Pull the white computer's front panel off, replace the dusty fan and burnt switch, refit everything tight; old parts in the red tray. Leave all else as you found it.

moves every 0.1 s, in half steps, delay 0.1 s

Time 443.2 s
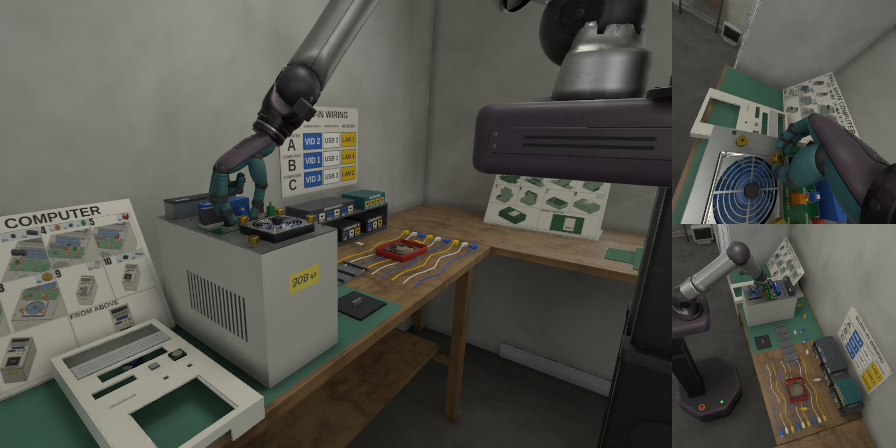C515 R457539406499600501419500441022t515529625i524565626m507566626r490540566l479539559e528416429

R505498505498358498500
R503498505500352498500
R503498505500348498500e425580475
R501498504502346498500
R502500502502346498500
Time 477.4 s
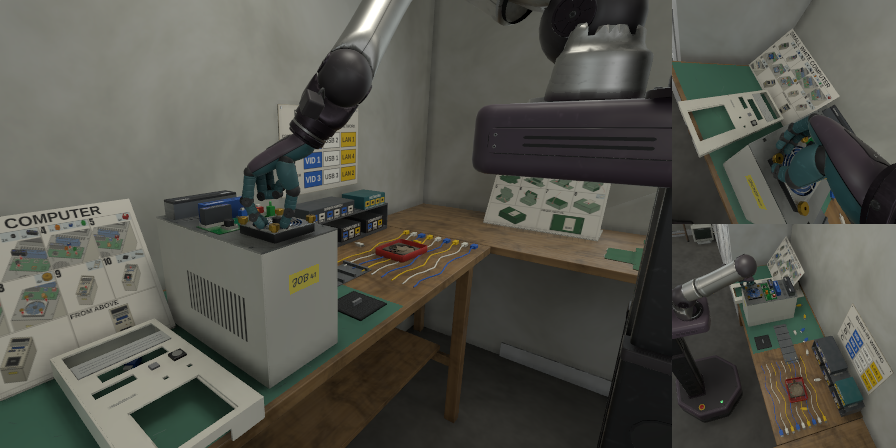C515 R473539393501600501400501493022t515528625i524565625m506565625r490541566l479539559e538422444

R504496501498350502500
R504494503498352500500
R503494505498350500500e450490449
R505496505498348498500
R505498507499344496500
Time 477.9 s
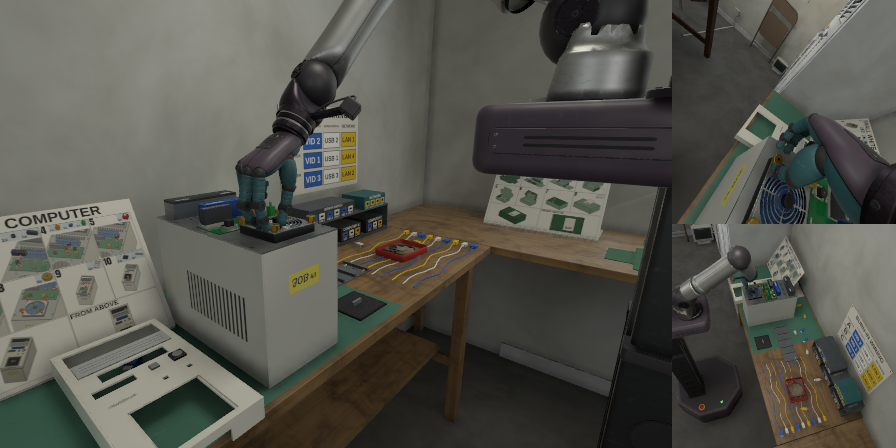C515 R473539393498600501454500411022t515528625i524565625m506565625r490541566l479539559e534417436

R505498505501342496500
R503498507503342496500
R503500505502342498500e414560448
R501502504503342496500
R502502502503342496500
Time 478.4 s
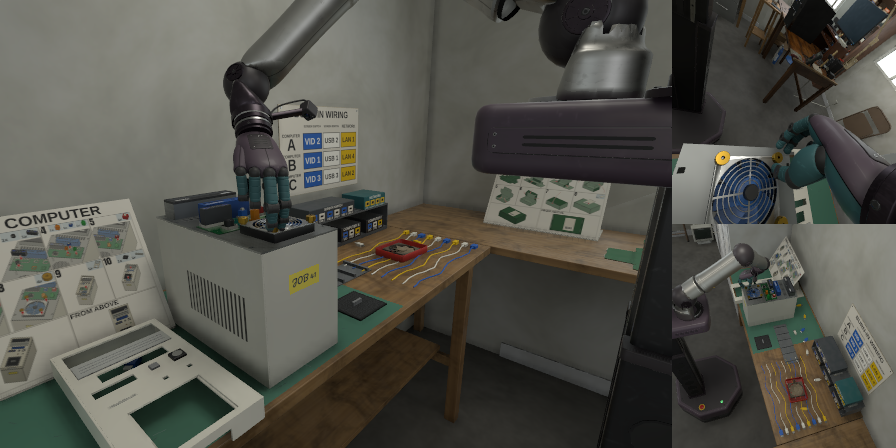C515 R473539393498600500556501417022t515528625i524565625m506565625r490541566l479539559e518427429

R500504500503344496500
R500504500503356496500
R500504498502376498500
R500500500502412498500
hold
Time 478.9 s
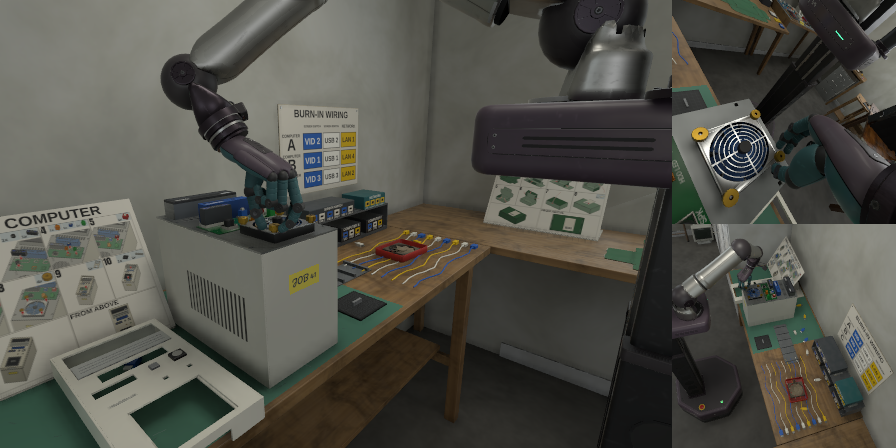C515 R473540393499600500600501494022t515528625i524565625m506565625r490541566l479539559e509432416

R502498500500478498500
hold
hold
hold
Rt500505500i500497500m500497500
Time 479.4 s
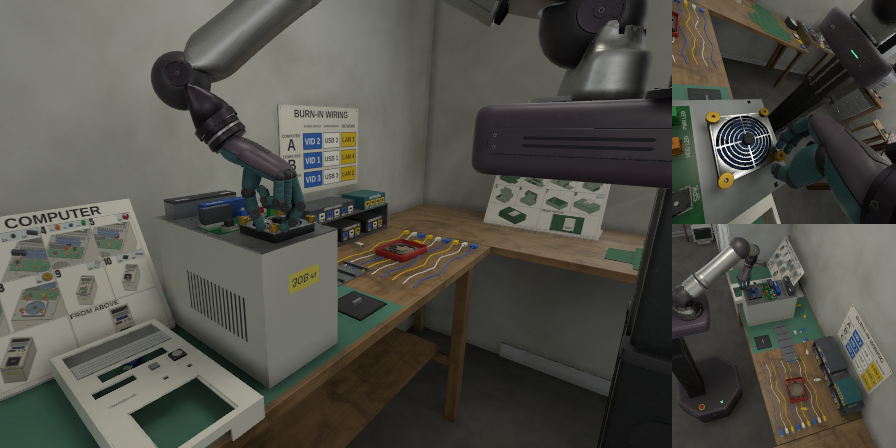C515 R473540393500600500600500504022t515528625i524565625m506565625r490541566l479539559e508433415

R504500501t500506500i500496500m500495500
Rt500506500i500495500
Rt500506500i500495500m500495500
Rt500506500i500497500m500495500
R502498500500504500500t500501499i500501500m500495500
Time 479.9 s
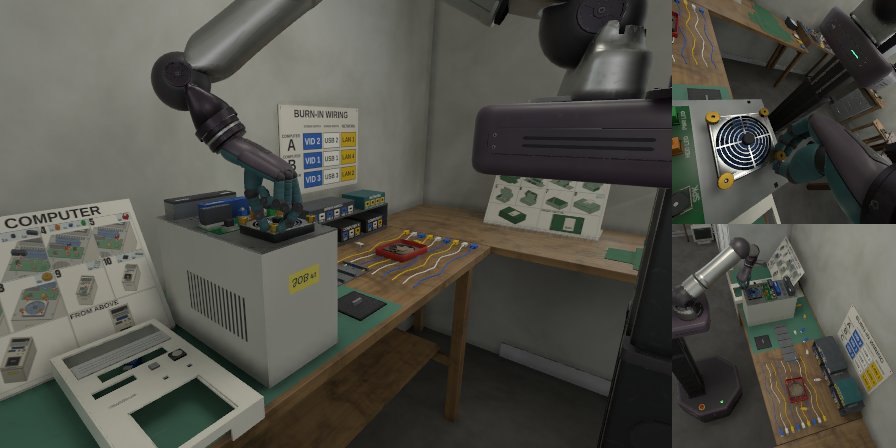C515 R473540393500600500600500504010t515535625i524560626m506559626r490541566l479539559e508433415

R502498500500530500500t500505498i500498499m500499499
R504500501500564502500t501511496i499494498m500497497r500500498l500500499
R504500501500602502500t501513496i499493498m500496497r500500497l501500497
R504498501500630502500
R504498501500646500500r500500497l501501497e551474568
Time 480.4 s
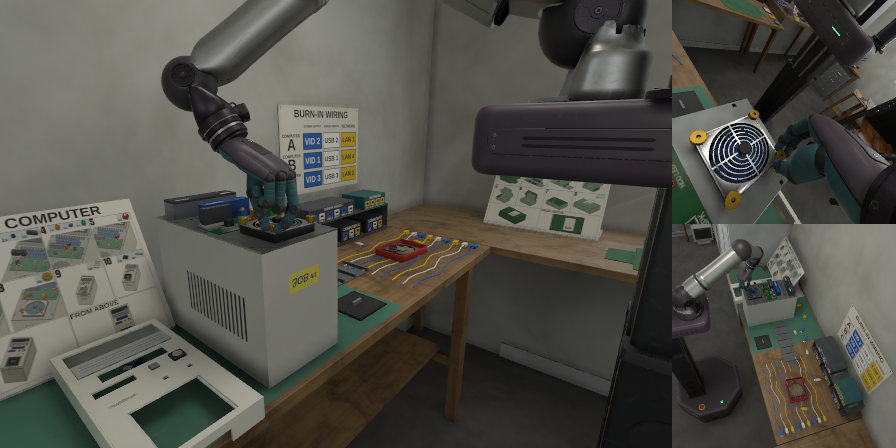C515 R473541394499600501592501460008t515536624i524559625m506558625r490541563l479539557e511432421

R504496501498654500500t502513496i498494498m500495498r500500497l501500498
R504496501498658500500t503515495i498493498l500500498
R504498499498660502500t503516495m500494498r500500497l500500498
R504498499498662502500m500495498l500500498e584442545
R504496499498660502500r500501497l500501498
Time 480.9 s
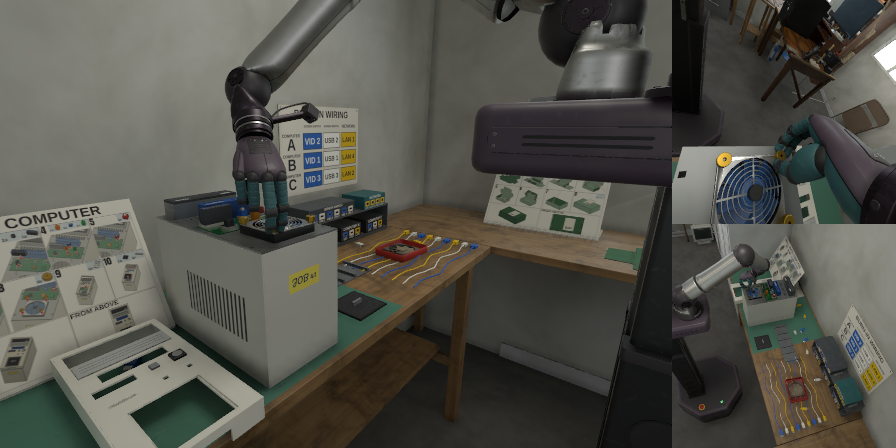C515 R473541394500600501511501401008t515535625i524559625m506557625r490541559l479540554e525424433

R504498499498658502500l500501498
R504498499500654502500
R504498499500650502500r499501498l500501499
R506498499500650500500
R506498499500652500500e524548561
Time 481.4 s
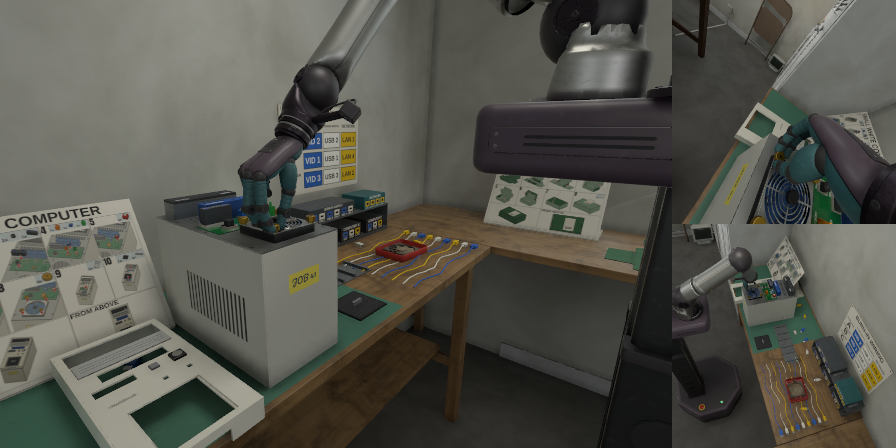C515 R473540394500600500419500441008t515534625i523558625m506556624r490542556l478541551e538418441

R504498499500656500500
R502498498502658502500
R502498498502658502500
R502496498504658503500e394552443
R502496498504658503500
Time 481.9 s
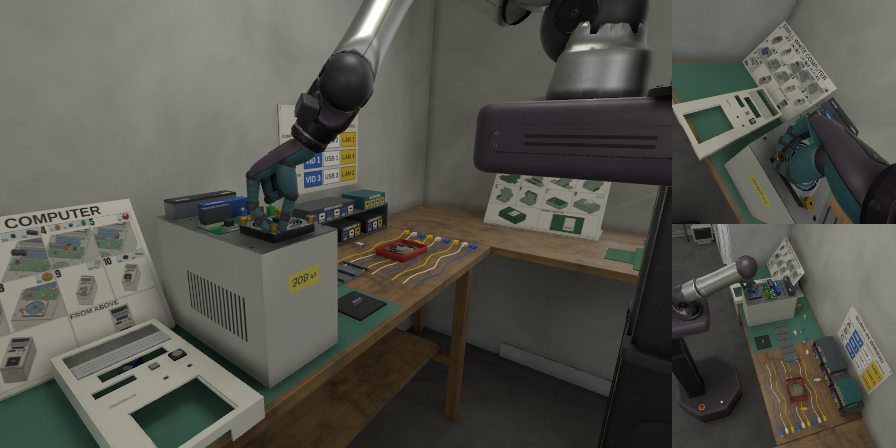C515 R473541394500600498409501542008t515535625i523558625m506557624r490542556l478541551e529428442

R500496498504660501500
R500496498504660501500e408562431
R500498498504660501500
R502498498502658498500
R502496498502658498500
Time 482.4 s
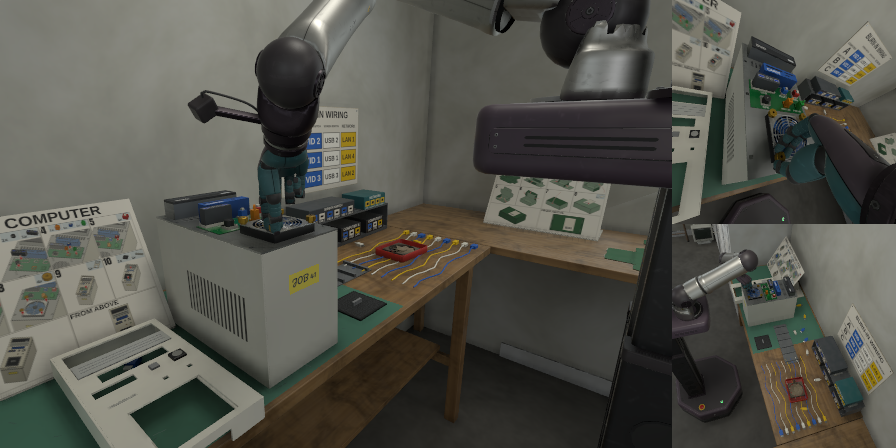C515 R473541393499600499495501600008t514535625i523558625m506557624r490542556l478541551e512440431

R502496500500658498500e466560484
R502496500500660500500t504517494i499495498m499496499r500501499l500501499
R502498500500660500500
R502498500500660500500
R502498500500660498500
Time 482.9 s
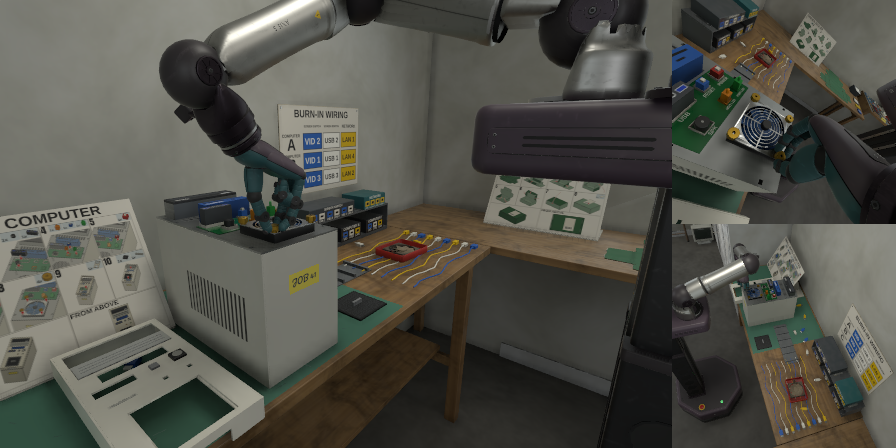C515 R473541393499600500585501552008t515536625i523559625m505557625r490543556l478542550e508450430

R504498503500660498500e532536560
R504498503498656500500e547538577
R504496503498642500500
R504496501498620500500
R504496501498582500500
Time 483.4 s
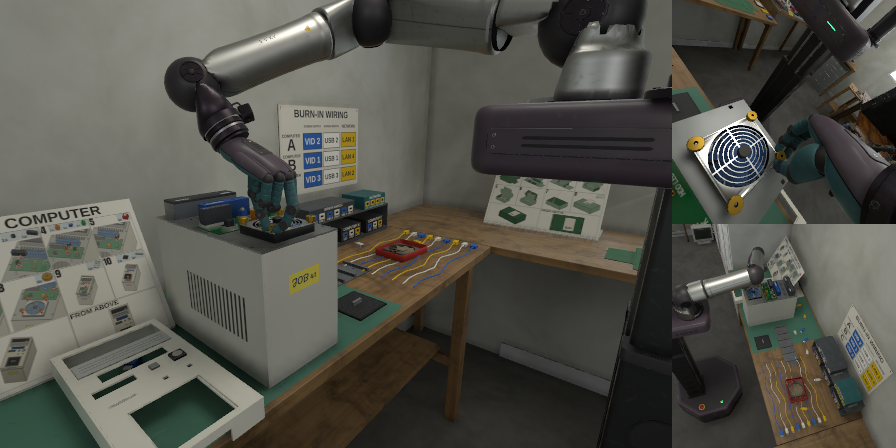C515 R473541394499600501590501456008t515536625i523559625m505557625r490543555l478542550e517455443

hold
R504498499
hold
hold
hold
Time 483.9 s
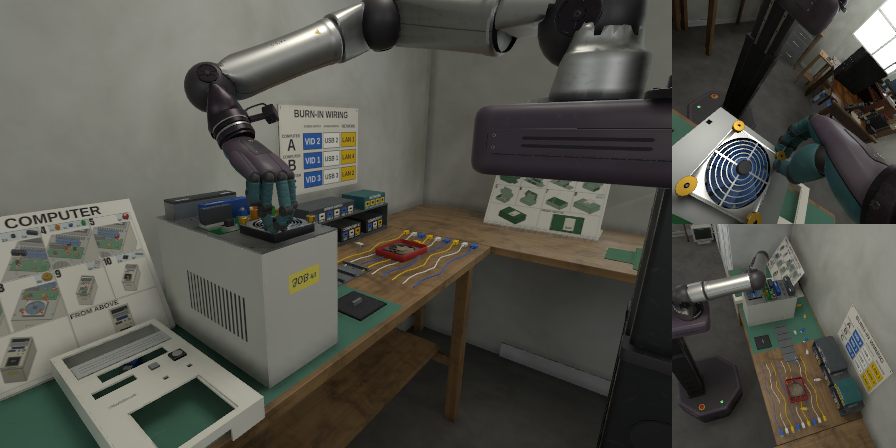C515 R473541394500600500579500439008t515536625i523559625m505557625r490543555l478542550e520455447

R504498499500500500500t501508498i500497499m500498499
R504498499500496500500t500501500i500499500m500499500
R504498499500470500500t500498500i500502500m500502500
R504496499500436500500t500496500i500505500m500505500
R502496498500396500500t500494499i500508500m500508500r500499502l500499501
R500494498500370500500t500494499i500504500r500498506l501497503
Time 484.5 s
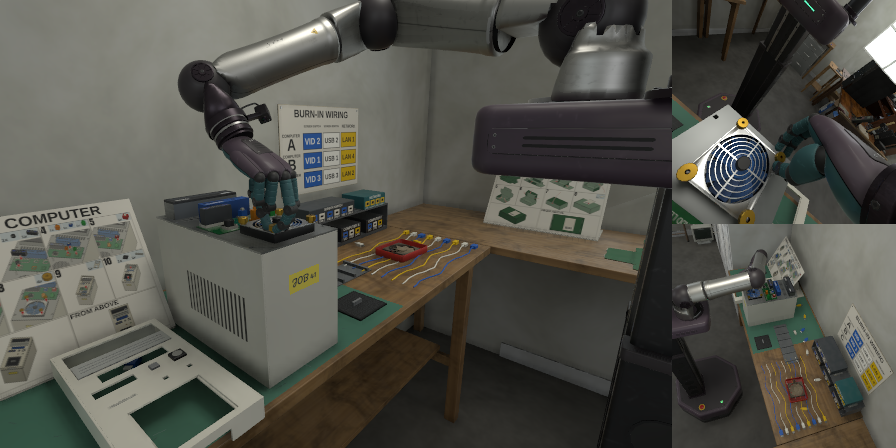C515 R473540394500600500592500462017t515531625i524563625m505562625r490543556l478542551e516456442

R500492498502352500500t500497499i500502500m501503500r500499504l500498503
R502490498502344500500t500499500r500497504l501498506e460454426
R502490500502340500500t500501500r500499505e471446434
R502492500502340498500l501500503e487438449
R502494500502340498500l500500502e500444467
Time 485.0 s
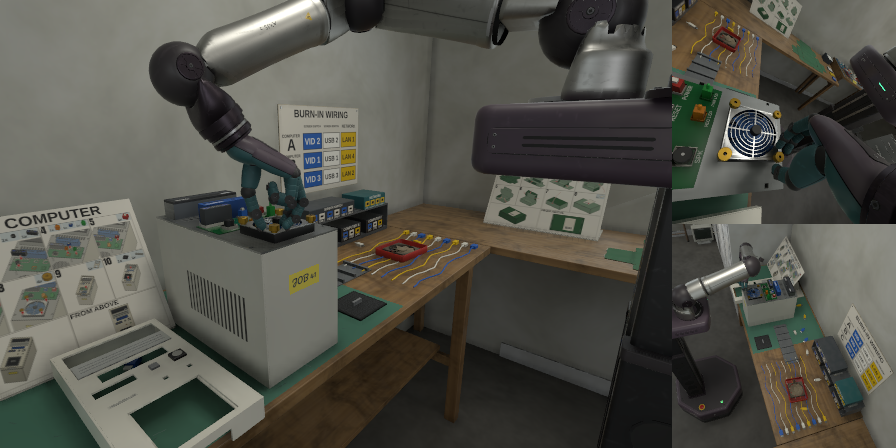C515 R473539393499600500580501559023t515528624i524565625m506565625r490540564l479539557e509448430

R502496500502340498500r500500502l500500502
R504496499502340498500
R504496499502340500500r500500501
R504496499502340500500e551442535
R504498499502340500500
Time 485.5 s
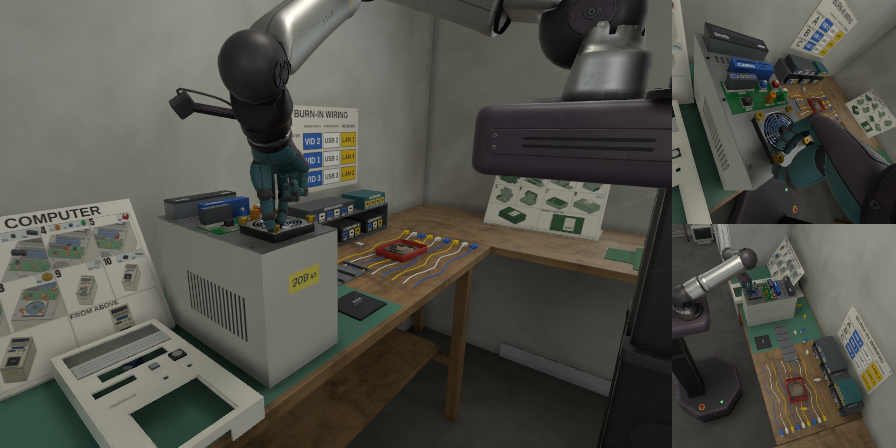C515 R473539394500600500485500599022t515528624i524565625m506565625r490540566l478539559e514437430

R506498499502340500500
R507498497500340500500e595450571
R509498497500340500500
R509498497500340500500e612460570
R508498499500342500500e603456550
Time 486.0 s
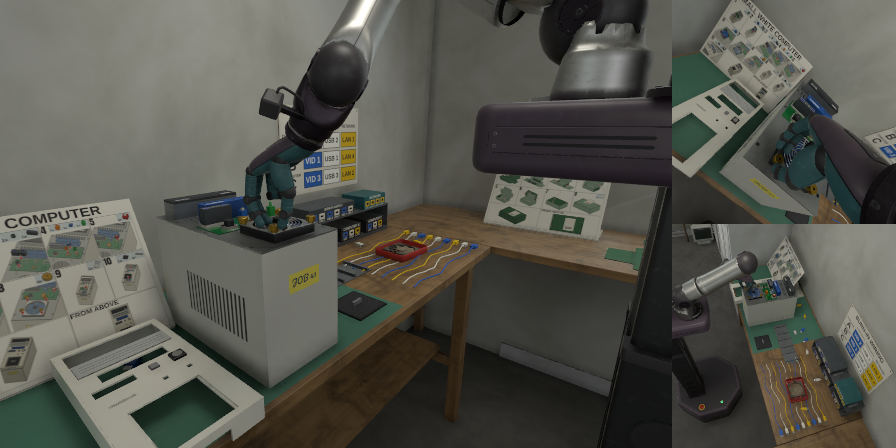C515 R472539393500600501406500533022t515528624i524565625m506565625r490540566l478539559e531426442

R508498501500342500500
R504496503498344500500
R502496502498346502500
R502494502498348500500
R503496505498350500500
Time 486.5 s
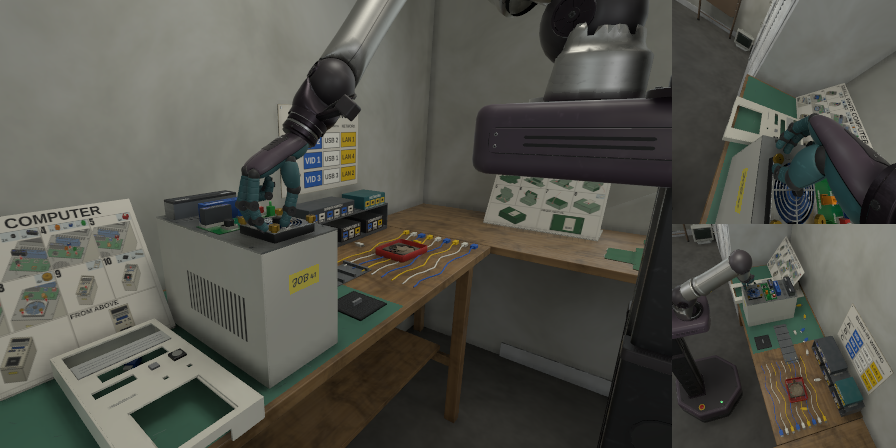C515 R473539393499600501425500434022t515528624i524565625m506565625r490540566l478539559e538417439

R505496505498348498500
R505498505499346496500e426542469
R505498505501344496500
R503498505503342496500
R501500504503342496500
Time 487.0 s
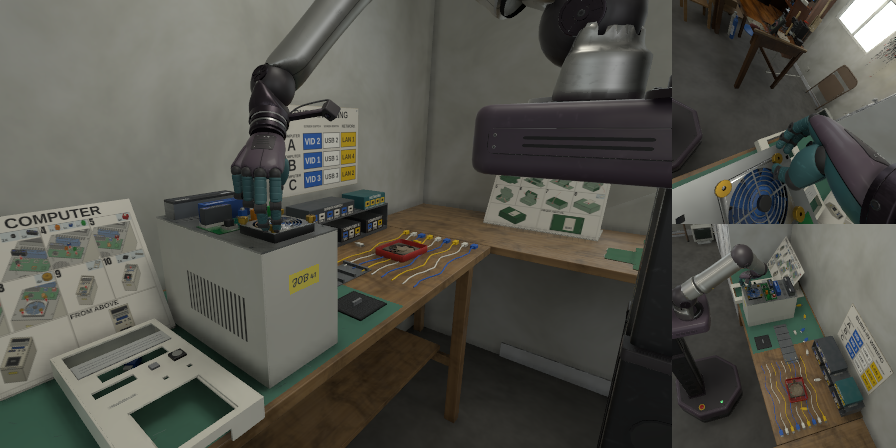C515 R473539393498600500520501402022t515528624i524565625m506565625r490540566l478539559e524423433

R500500502503342496500
R500504502503342496500e421550427
R500504500503344496500
R500504500502360498500
R500502498502382498500
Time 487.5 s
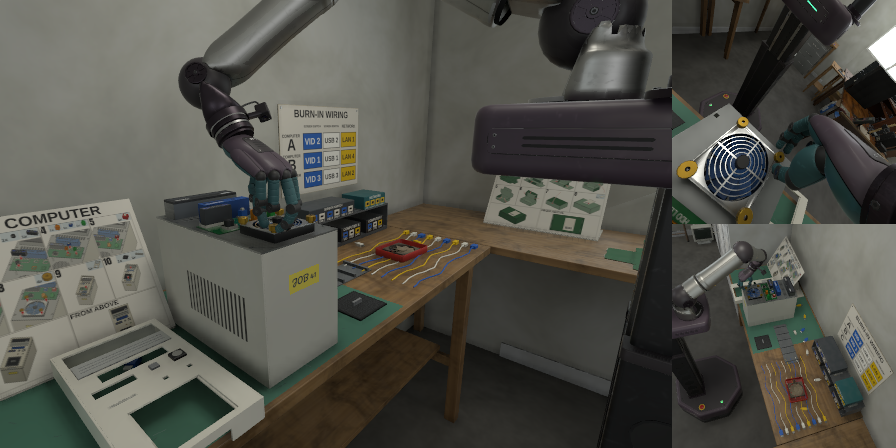C515 R473540394499600500595501469022t515528624i524565625m506565625r490540566l478539559e510432420

R500500500500420498500
hold
hold
hold
R502500498
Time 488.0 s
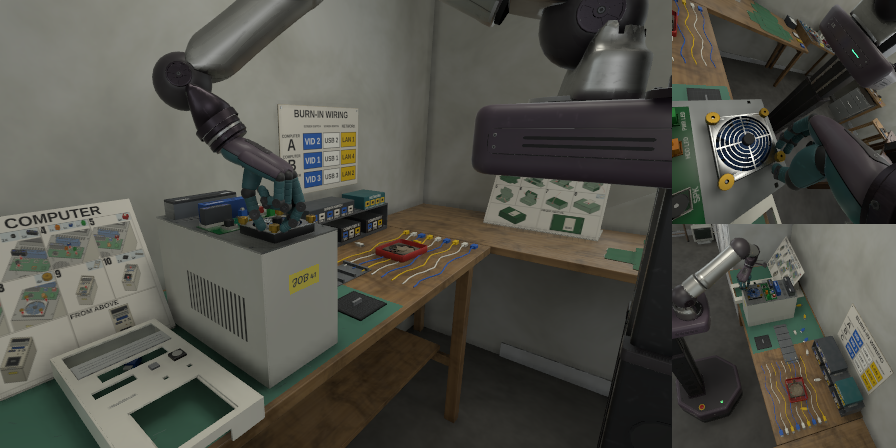C515 R473540394500600500600500503022t515528624i524565625m506565625r490540566l478539559e508433416

hold
hold
hold
Rt500504500i500496500m500495500
hold
Rt500504500i500495500m500495500
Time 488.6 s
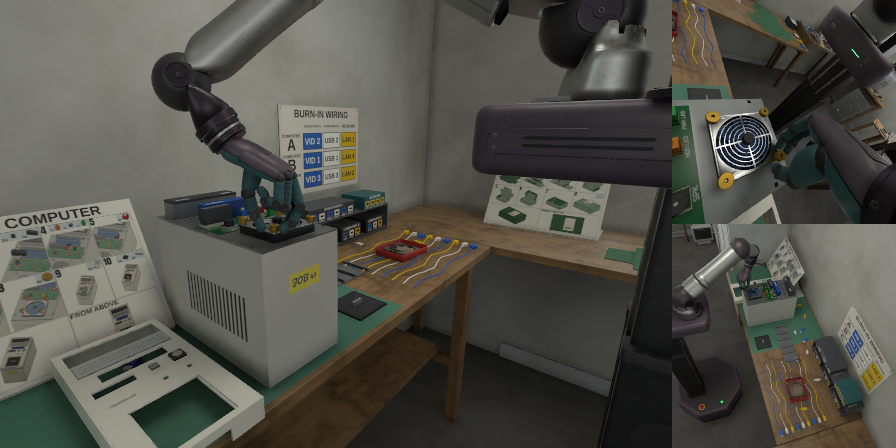C515 R473541393500600500600500503017t515531624i524562625m506562625r490540566l478539559e508433415

R504498501502498500500t500504500i500495500m500495500
Rt500504500i500495500m500495500
R502498500500504500500t500504500i500501500m500499500
R502498500500532500500t500502499i499498499m500498499
R502500500500564502500t501507497i499495498m500496497r500501498l501500499
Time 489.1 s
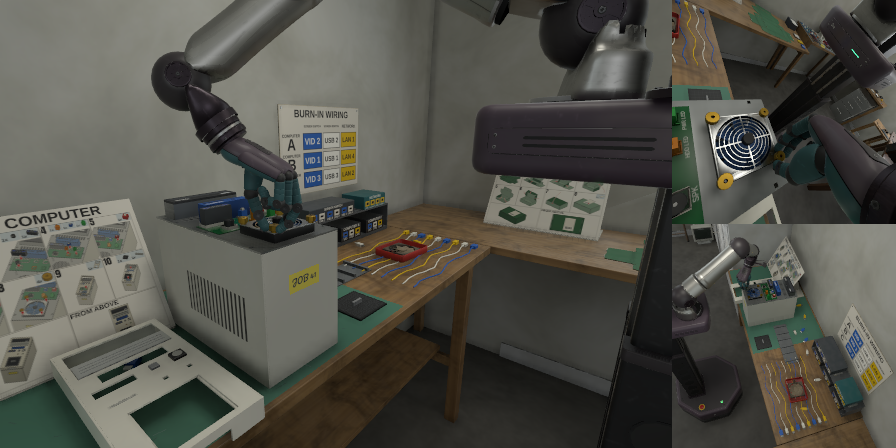C515 R473540393500600500600500500011t515534625i524561626m506559626r490540566l478539559e508433416

R504500503500602502500t501512496i498491497m499492496r500500497l501500497
R504498503500630502500t502513496
R504498503498646502500r500500497
R504496501498654500500r500500497l501501498e563464568
R504496501498658502500m500495498l501501498
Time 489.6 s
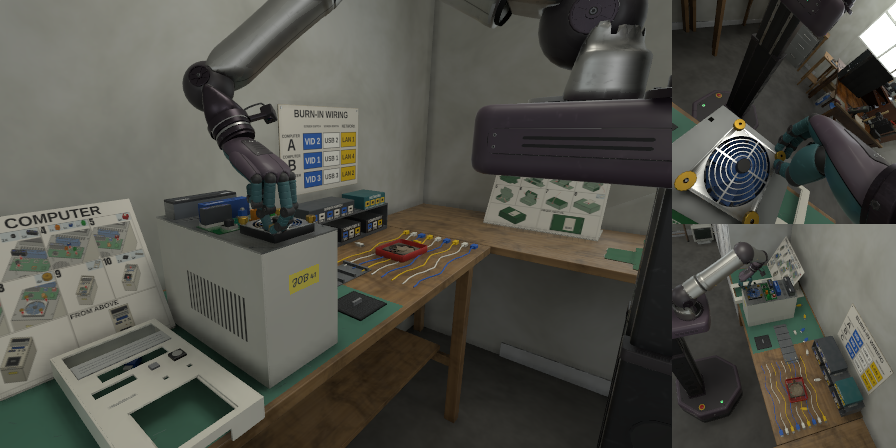C515 R473541394499600501568501427008t515535624i523559625m505557625r490540562l479539556e515430427

R502496500498660502500i499493498r500500497l500501498
R502496500498662502500
R504498501498660502500t501513496r500501497l500500498
R504498501498656502500
R504498499498652502500m500497499r500501498l500501498
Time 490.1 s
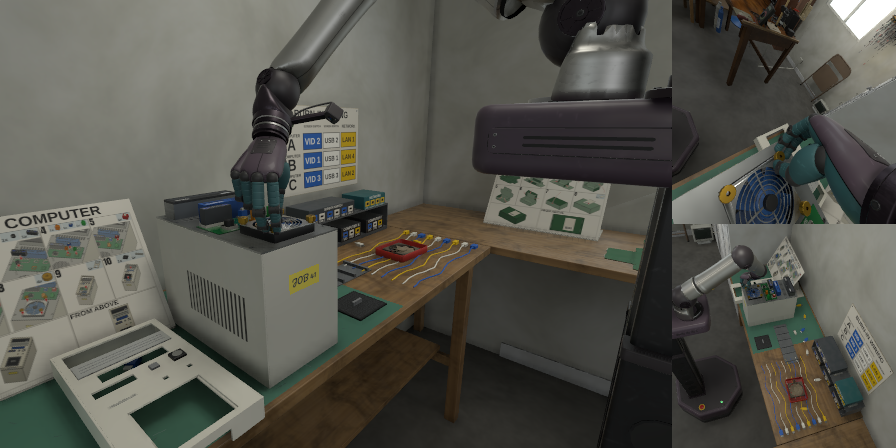C515 R473541394500600501468500405008t515534624i524558625m506556624r490541558l479540553e531420436

R504498501500650502500
R506500501500650500500
R506498499500652500500i499495498r499501499l500501499
R506498499500654500500
R504498499502656502500
